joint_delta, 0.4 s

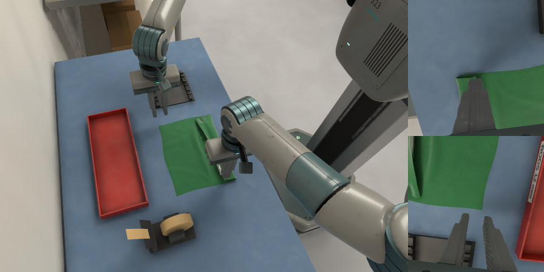R joints 95 21 -109 78 -82 75 -35, 699 -118 73, 0 0 -100, 100 0 0, 24. L joints 91 34 -102 109 -93 79 -14, 567 140 64, 1 0 -100, 100 0 1, 0. Torso joints 673. Base. Camera 757 425 756, -20 -51 -84, -95 30 5

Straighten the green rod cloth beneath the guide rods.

L469495487495472481507501 B500500500
